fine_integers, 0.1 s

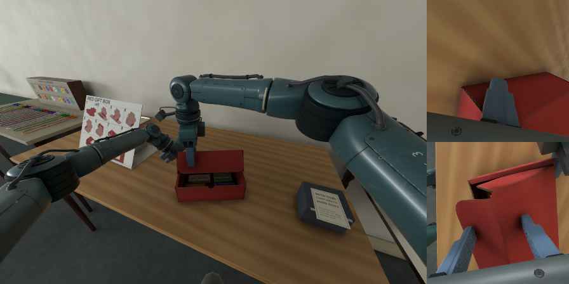R 494 67 958, -2 0 -100, 100 4 -2, 63. L 620 106 820, 4 -64 -76, 3 -76 64, 0. Base. Camera 119 -1 1245, 85 0 -53, -1 -100 0
49430,6666,95821,-21721,-22523,244,6261,62011,10562,81988,24405,571,285,0,0,0,0

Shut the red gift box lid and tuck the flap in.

49174,6663,94685,-22360,-23207,-1340,5895,61955,10476,81971,24402,581,218,4,-7,-8,-3
